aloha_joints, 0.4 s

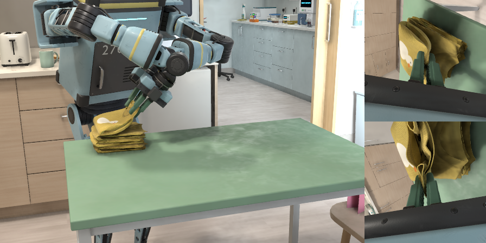R joints 116 11 -123 68 -71 106 -102, 487 -203 123, -44 -53 -73, 29 68 -67, 7. L joints 90 11 -87 100 76 -50 68, 387 -157 122, -6 -67 -74, 28 70 -66, 6. Torso joints 454. Base. Camera 1691 -952 469, -76 59 -26, 62 78 -2
[1.572, 0.196, -1.520, 1.741, 1.335, -0.880, 1.179, 0.06, 2.028, 0.191, -2.147, 1.181, -1.243, 1.856, -1.782, 0.06, 0.454, 0.000, 0.000, 0.000]

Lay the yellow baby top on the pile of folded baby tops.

[1.528, 0.230, -1.534, 1.727, 1.343, -0.826, 1.113, 0.06, 1.974, 0.138, -2.157, 1.090, -1.260, 1.857, -1.804, 0.06, 0.453, 0.000, 0.000, 0.000]
